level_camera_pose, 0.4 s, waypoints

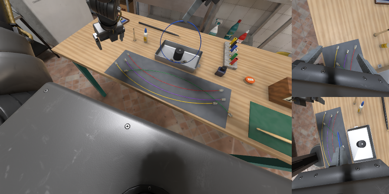R 152 187 427, -37 91 20, 47 0 88, 1. L -180 321 478, -27 88 38, 82 0 58, 110. Base. Camera 487, 0 89 45, 100 0 0
R538547357463591520547500588001 L455580370473588538582500558110 B500500500

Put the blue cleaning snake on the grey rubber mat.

R523570336463591519546500589000
